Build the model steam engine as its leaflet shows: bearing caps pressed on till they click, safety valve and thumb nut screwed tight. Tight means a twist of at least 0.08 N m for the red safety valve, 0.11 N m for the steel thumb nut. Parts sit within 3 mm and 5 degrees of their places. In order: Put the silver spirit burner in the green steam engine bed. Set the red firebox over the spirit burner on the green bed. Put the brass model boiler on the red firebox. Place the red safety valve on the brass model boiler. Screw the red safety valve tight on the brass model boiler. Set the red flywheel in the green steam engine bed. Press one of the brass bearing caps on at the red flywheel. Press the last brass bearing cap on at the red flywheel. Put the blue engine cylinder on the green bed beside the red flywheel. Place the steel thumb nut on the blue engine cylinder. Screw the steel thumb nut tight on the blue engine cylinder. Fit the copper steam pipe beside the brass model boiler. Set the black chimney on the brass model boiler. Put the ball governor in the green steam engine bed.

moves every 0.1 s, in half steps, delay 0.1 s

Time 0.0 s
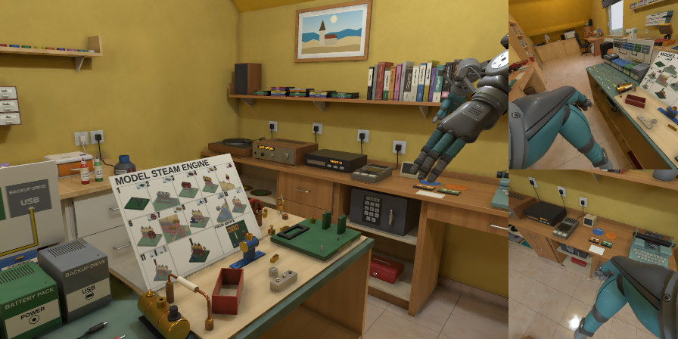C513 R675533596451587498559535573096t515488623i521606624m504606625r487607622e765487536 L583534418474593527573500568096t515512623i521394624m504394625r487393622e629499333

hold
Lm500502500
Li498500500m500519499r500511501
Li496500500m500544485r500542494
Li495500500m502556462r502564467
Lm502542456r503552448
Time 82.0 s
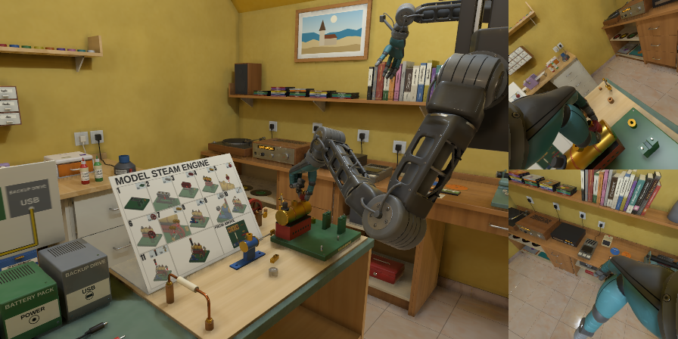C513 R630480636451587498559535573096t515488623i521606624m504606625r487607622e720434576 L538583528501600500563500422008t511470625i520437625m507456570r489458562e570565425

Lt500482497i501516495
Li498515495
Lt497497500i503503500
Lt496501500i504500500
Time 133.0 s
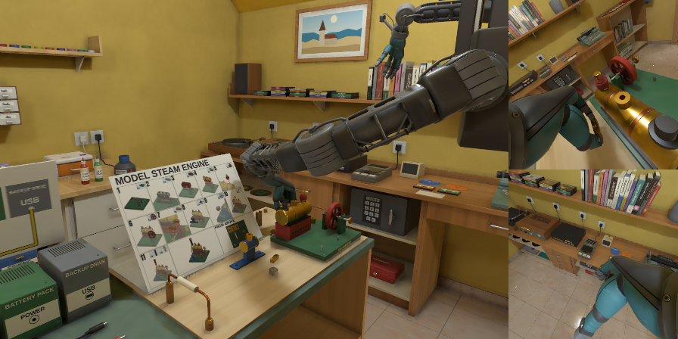C513 R630480636451587498559535573096t515488623i521606624m504606625r487607622e720434576 L524595535506599491418500442017t515475624i515430625m506457568r490460560e534530449

L500400500m500500497r500499497e481468482
L504402499e483466482
L519406496500498498500t501482495m500500497r500499498
L538414494500494498500
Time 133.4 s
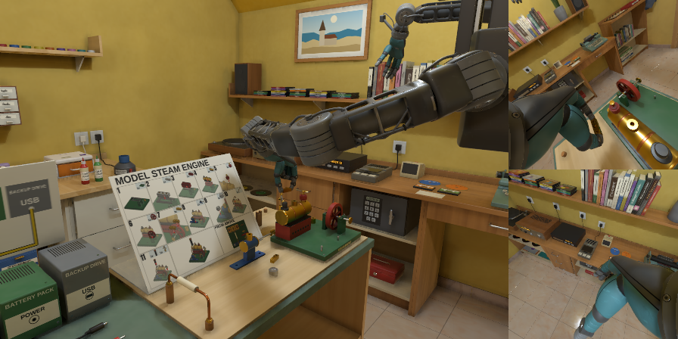C513 R630480636451587498559535573096t515488623i521606624m504606625r487607622e720434576 L525574535506599492418500442017t515475624i514430625m506457565r490459557e530523444

L559436490500488500500
L579458486500484500500m500499499r500499499
L590482482498484498500
L594502483500484498500e504502454
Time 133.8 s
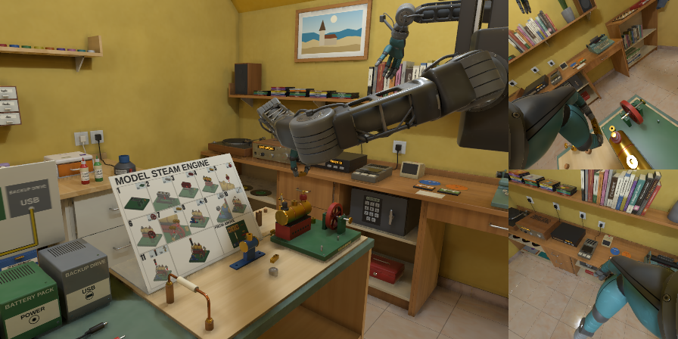C513 R630480636451587498559535573096t515488623i521606624m504606625r487607622e720434576 L541564531507599492425500434017t515475624i514430625m506456563r490458556e529522434

L587530485500484498500
L575552485500486498500
L553574491500490498500
L530584494
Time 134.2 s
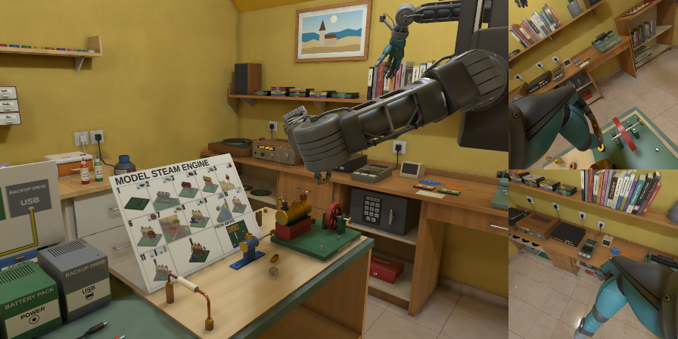C513 R630480636451587498559535573096t515488623i521606624m504606625r487607622e720434576 L556574528508599492432500427017t515475624i514430625m506456563r490458556e531525427

L513582499500498500500
L504570499
L500552500
L500534500
